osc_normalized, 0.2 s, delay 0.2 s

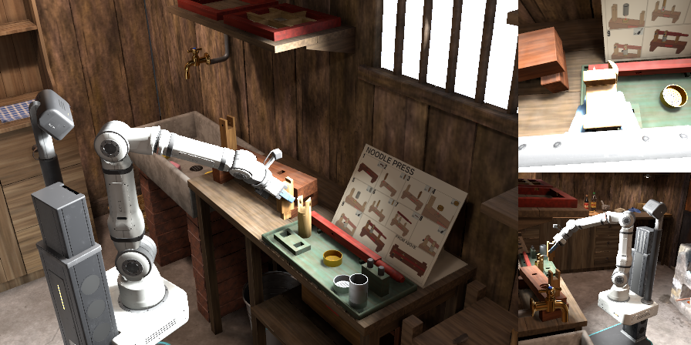R 442 -307 178, 66 -16 -73, -24 -97 0, 28. Camera -791 -1380 1129, 64 61 -47, 67 -74 -5

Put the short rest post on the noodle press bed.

[0.180, 0.202, 0.062, 0.004, 0.000, 0.042, 0.77]
